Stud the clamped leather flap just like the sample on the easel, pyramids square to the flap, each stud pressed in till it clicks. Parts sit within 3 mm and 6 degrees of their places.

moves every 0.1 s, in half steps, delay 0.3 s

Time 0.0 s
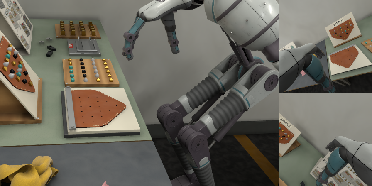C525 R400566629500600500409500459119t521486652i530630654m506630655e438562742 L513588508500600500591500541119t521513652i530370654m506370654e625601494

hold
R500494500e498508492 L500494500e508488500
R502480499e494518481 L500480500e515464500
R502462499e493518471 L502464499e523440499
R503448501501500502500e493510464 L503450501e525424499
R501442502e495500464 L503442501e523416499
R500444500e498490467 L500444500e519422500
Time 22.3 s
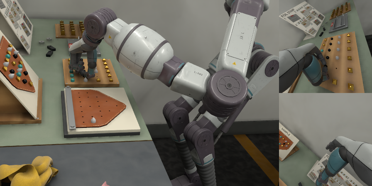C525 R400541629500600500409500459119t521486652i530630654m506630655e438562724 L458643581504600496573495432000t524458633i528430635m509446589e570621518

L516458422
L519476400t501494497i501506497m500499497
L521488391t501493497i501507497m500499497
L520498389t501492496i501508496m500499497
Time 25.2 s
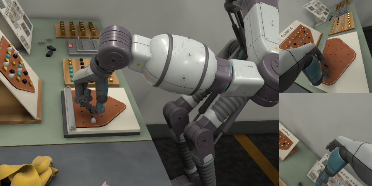C525 R400541629500600500409500459119t521486652i530630654m506630655e438562724 L473636503504600496573495432000t524457634i527430636m509445579e595601501

hold
L500502500
hold
hold
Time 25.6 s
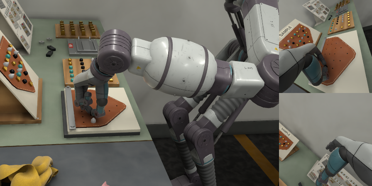C525 R400541629500600500409500459119t521486652i530630654m506630655e438562724 L473639503504600496573495432000t524457634i527430636m509445579e596601501

L500508500
L500514500
L500518500
L500522500
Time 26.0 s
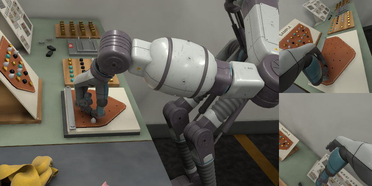C525 R400541629500600500409500459119t521486652i530630654m506630655e438562724 L473639503504600496573495432000t524457634i527430636m509445579e596602501

hold
L500520500
hold
hold
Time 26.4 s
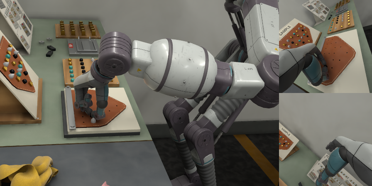C525 R400540629500600500409500459119t521486652i530630654m506630655e438562724 L473641503503600496573495432000t524458633i527430635m509445579e596602501

L500508500t501495499i501504499
L500496500t500500501i500501500e501490496
L500484500t500501500i500499500
L499472504
L495462531t500502499i500498499
L489458560t500505500i499493500m500501506
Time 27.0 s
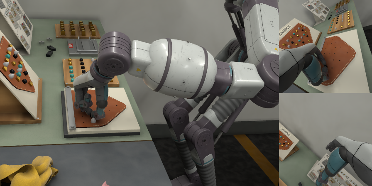C525 R400541629500600500409500459119t521486652i530630654m506630655e438562724 L473640503504600496573495432000t524458633i527430636m509445579e596602501

L482468589i499493500m500502509
L479482607t500502500m500502509
L476494618m500500507
L477498620m500499505
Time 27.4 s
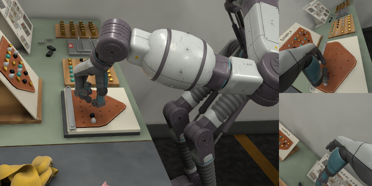C525 R400540629500600500409500459119t521486652i530630654m506630655e438562724 L472633510504600496573495432005t524461633i527426635m509446582e595600500

L477500620502500499500
L478500620
L478500618
L477500620m500500501
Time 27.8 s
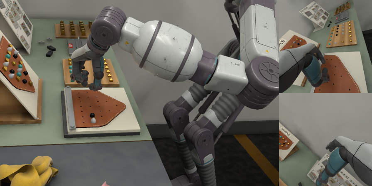C525 R400541629500600500409500459119t521486652i530630654m506630655e438562724 L467631534504600496573494432008t524462633i526422635m509446591e589604503

L477500620
L477500620
L478502620
L478502618
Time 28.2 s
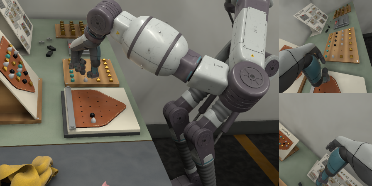C525 R400541629500600500409500459119t521486652i530630654m506630655e438562724 L462631558504600496573494432008t524462633i526422635m509446592e580610508

L480510605
L484520589
L490528555
L496528526
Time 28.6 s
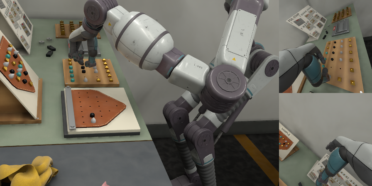C525 R400541629500600500409500459119t521486652i530630654m506630655e438562724 L458631581504600496573495432008t524462633i526422635m509446593e567616515

L499520504
L500512500
hold
L500502500
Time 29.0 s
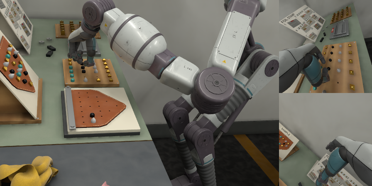C525 R400541629500600500409500459119t521486652i530630654m506630655e438562724 L456637591504600496573495432008t524462633i526422635m509446593e561621521

hold
hold
hold
L500512500
L500522500
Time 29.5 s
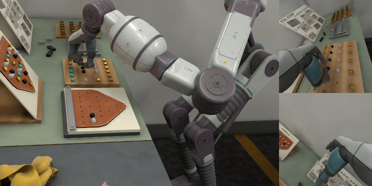C525 R400541629500600500409500459119t521486652i530630654m506630655e438562724 L456637591504600497573495432008t524462633i526422635m509446593e562622522

L500526500
L500520500t500499500i500501500
L500516500t501495500i501505500
L500510500
L500504500i500505500
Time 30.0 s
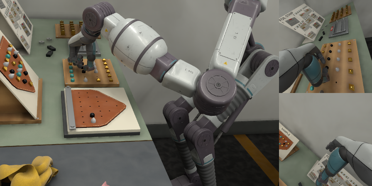C525 R400541629500600500409500459119t521486652i530630654m506630655e438562724 L456641591504600497573495432008t524462633i526422635m509446593e563623522

L500502500t500497500i500505500
Lt500502500i501505500
Lt500503500i501505500
Lt500500499i500501499
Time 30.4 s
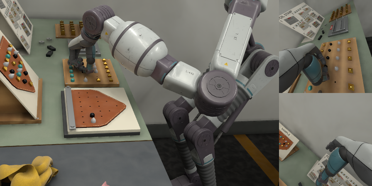C525 R400541629500600500409500459119t521486652i530630654m506630655e438562724 L456643591504600497573495432001t524458633i527427635m509446593e564623522

Lt500496499i500501499m500500498
Li500501498m500500496
L500494500i500503499
L500484500t501496499i501504498m500500496
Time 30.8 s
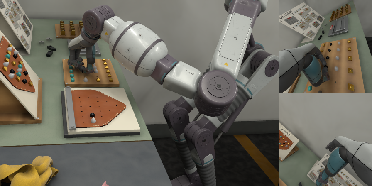C525 R400541629500600500409500459119t521486652i530630654m506630655e438562724 L456643591504600497573495432001t524460633i528431635m509446593e564624522

L503468491t501495498m500500496
L511452474t501494498i501505498m500500496
L519448448m500500496
L530456422t501493497i501506497m500500497
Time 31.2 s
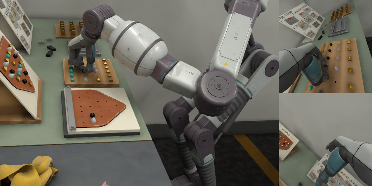C525 R400541629500600500409500459119t521486652i530630654m506630655e438562724 L456642591504600497573495432000t524458633i527431635m509446589e564623522

L536476401t501492497i501507496m500500497
L540490391
L540498391t501491497i501508496m500499497
L540500391
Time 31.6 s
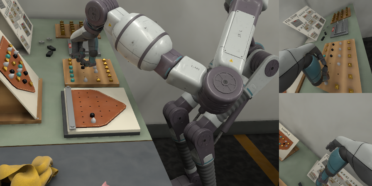C525 R400541629500600500409500459119t521486652i530630654m506630655e438562724 L459633582503600496573495432000t524458633i527430636m509446584e567618516

L540500391
L540500391m500499498
L540500391
L540500391
